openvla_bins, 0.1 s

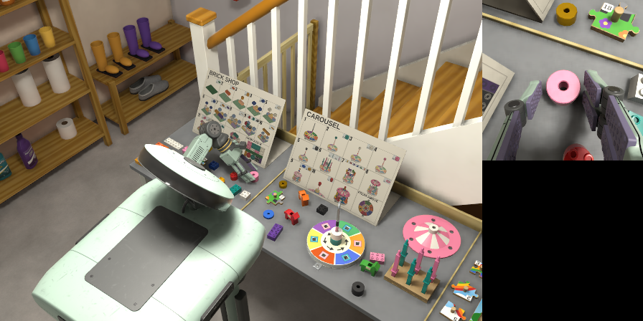R 40 50 2045, 65 68 33, -33 65 -68, 50. Base. Camera 1448, -6 -74 -67

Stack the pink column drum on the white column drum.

128 128 128 128 128 128 71 128 128 128
